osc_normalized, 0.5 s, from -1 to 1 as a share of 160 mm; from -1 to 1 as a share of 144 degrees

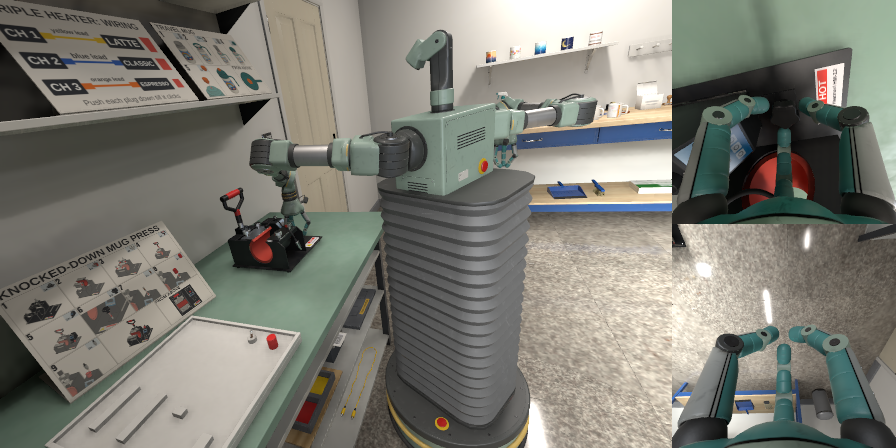R 104 -587 978, 0 0 -100, 100 -6 0, 14, tips 0 -15 147, 13 8 146, -13 7 146. L 540 270 871, 0 0 -100, -69 -72 0, 39, tips 0 28 147, 24 -14 146, -24 -14 146. Base. Camera -535 843 1372, 75 -54 -38, -63 -76 -15

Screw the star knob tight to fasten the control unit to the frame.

[0.000, 0.000, 0.000, 0.000, 0.000, 0.000, 0.80, 0.000, 0.000, 0.000, 0.000, 0.000, 0.000, 0.000, 0.000, 0.000, 0.001, -0.005, -0.003, 0.000, 0.000, 0.000, 0.74, 0.000, -0.078, 0.004, -0.064, 0.032, 0.000, 0.062, 0.031, 0.000, 0.000, 0.000, 0.000]
